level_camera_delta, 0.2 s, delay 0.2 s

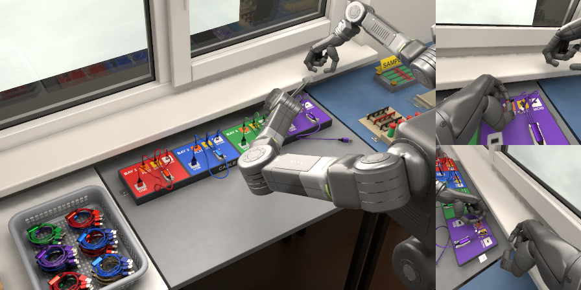R 335 1041 1515, -1 94 -35, -91 14 38, 9, tips 18 30 106, 17 64 108, 6 43 74, -10 40 66, -21 39 59. L 232 1110 1428, 46 78 43, 60 8 -79, 0, tips 18 -35 107, 19 -54 107, 7 -45 63, -10 -43 56, -22 -42 51. Base. Camera 1160, 0 67 75, 100 0 0

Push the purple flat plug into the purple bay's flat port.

R500500500500500500499t500500500i500500499m500500500r500500500l500500500 L502490502518488500500t503483490i502513493m500501500r500500500l501500500 B500500500
